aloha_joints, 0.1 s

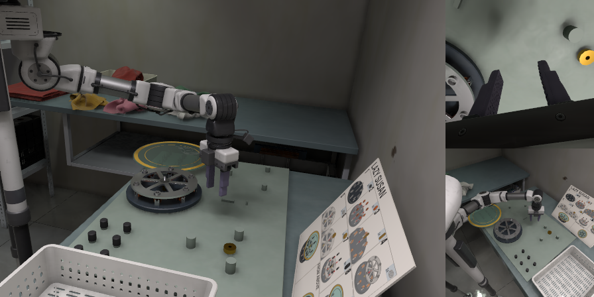R joints 12 76 78 88 105 100 -100, 563 -467 123, 0 -1 -100, 4 -100 1, 47. Torso joints 640. Base. Camera 39 -1178 579, 56 74 -36, 81 -58 7
[0.210, 1.319, 1.366, 1.542, 1.835, 1.749, -1.741, 0.43, 0.640, 0.000, 0.000, 0.000]

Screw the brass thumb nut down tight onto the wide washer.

[0.369, 1.332, 1.351, 1.368, 1.852, 1.727, -1.723, 0.43, 0.640, 0.000, 0.000, 0.000]
